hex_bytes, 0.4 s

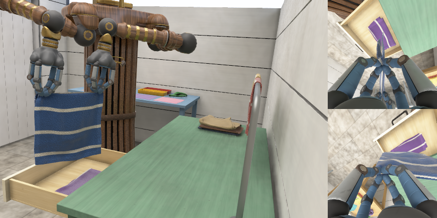R -474 195 1029, -13 99 -10, 99 12 -12, 10, tips 0 -16 178, 13 -5 177, -1 14 177, -13 4 177. L -294 194 1170, -14 98 -11, 98 12 -12, 6, tips 0 16 177, 13 -4 176, -1 -10 174, -10 1 174. Base. Camera 1343, 2 22 98, 100 -7 0

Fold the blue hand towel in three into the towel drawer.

8097F57FB800800800FFC8008008008008008008008008008008008008047EC7F7808808819FFF800800800800800800800800800800800800800800800
